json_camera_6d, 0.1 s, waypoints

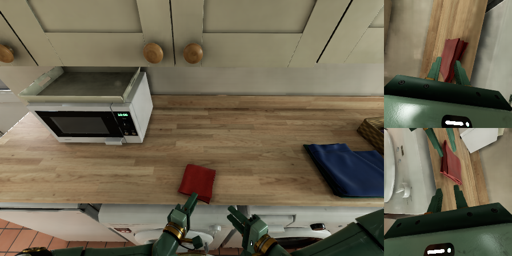R 141 307 570, -53 -28 80, 0 -94 -33, 28. L 8 275 613, 47 -45 76, 0 86 51, 32. Base. Head 0 46. Camera 1583, 0 -70 -72
{"right": {"position": [0.141, 0.307, 0.570], "rotation": [-0.850, 0.176, -0.496, -0.003, -0.945, -0.328], "gripper": 0.028}, "left": {"position": [0.008, 0.275, 0.613], "rotation": [0.881, 0.243, -0.407, -0.003, 0.861, 0.509], "gripper": 0.032}, "base": [0.000, 0.000, 0.000], "head": [0.001, 0.799]}

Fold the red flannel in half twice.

{"right": {"position": [0.141, 0.307, 0.570], "rotation": [-0.850, 0.176, -0.496, -0.004, -0.945, -0.328], "gripper": 0.028}, "left": {"position": [-0.001, 0.276, 0.601], "rotation": [0.880, 0.216, -0.422, -0.003, 0.893, 0.451], "gripper": 0.032}, "base": [0.000, 0.000, 0.000], "head": [0.001, 0.804]}
